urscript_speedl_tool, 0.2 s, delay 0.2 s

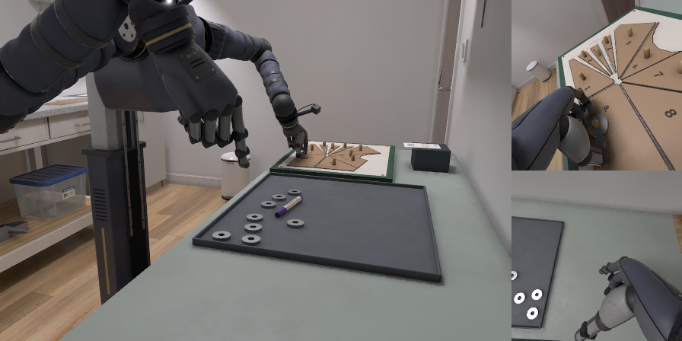R -59 108 580, -8 84 54, 74 41 -53, 72, tips 15 -12 123, 15 106 124, 6 44 75, -10 40 66, -21 39 60. L 169 339 1465, 16 99 -6, -33 0 -94, 25, tips 16 -19 107, 17 -74 108, 7 -43 70, -10 -42 61, -22 -40 56. Base. Camera 363, 0 26 97, 100 0 0

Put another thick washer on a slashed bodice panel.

speedl(in_tool([0.000, 0.000, 0.000, 0.00, 0.00, 0.00]), a=5) # right
rq_move(64) # right
set_thumb([0.000, 0.000, 0.000]) # right
set_index([0.000, 0.000, 0.000]) # right
set_middle([0.000, 0.000, 0.000]) # right
set_ring([0.000, 0.000, 0.000]) # right
set_little([0.000, 0.000, 0.000]) # right
speedl(in_tool([0.086, 0.096, -0.021, -0.06, 0.00, 0.34]), a=5) # left
rq_move(172) # left
set_thumb([0.000, 0.000, 0.000]) # left
set_index([0.000, 0.000, 0.000]) # left
set_middle([0.000, 0.000, 0.000]) # left
set_ring([0.000, -0.002, 0.005]) # left
set_little([0.000, 0.000, 0.000]) # left
set_base([0.000, 0.000, 0.00])
